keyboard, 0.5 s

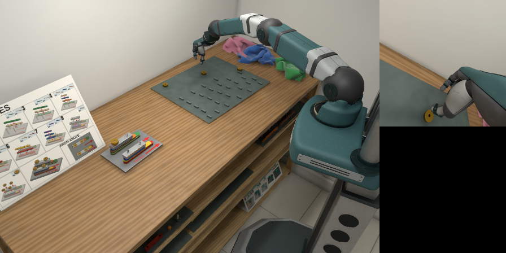R 70 833 1535, 0 100 0, -49 0 87, 23, tips 15 20 124, 16 74 125, 6 43 74. Base. Camera 924, 2 64 77, 100 -3 0

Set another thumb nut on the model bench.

> a2 r1 s2 x1 B 0 0 -2.0
